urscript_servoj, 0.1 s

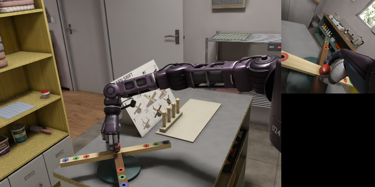R joints 72 56 -83 46 126 -77 -92, 521 -379 118, -1 0 -100, 28 96 0, 38, tips 12 14 105, 20 64 106, 6 64 105, -9 33 55, -18 33 50. Torso joints 739. Base. Camera 532 480 666, -13 -92 -38, -98 17 -7
servoj([1.2612, 0.9722, -1.4415, 0.8065, 2.1918, -1.3372, -1.6079])
rq_move(135)
set_thumb([0.012, 0.014, 0.105])
set_index([0.020, 0.064, 0.106])
set_middle([0.006, 0.064, 0.105])
set_ring([-0.009, 0.033, 0.055])
set_little([-0.018, 0.033, 0.050])
set_torso([0.739])
set_base([0.000, 0.000, 0.0000])

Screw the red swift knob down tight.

servoj([1.2625, 0.9722, -1.4437, 0.8087, 2.1885, -1.3345, -1.6026])
rq_move(154)
set_thumb([0.012, 0.019, 0.105])
set_index([0.020, 0.059, 0.106])
set_middle([0.006, 0.059, 0.105])
set_ring([-0.009, 0.034, 0.055])
set_little([-0.017, 0.033, 0.049])
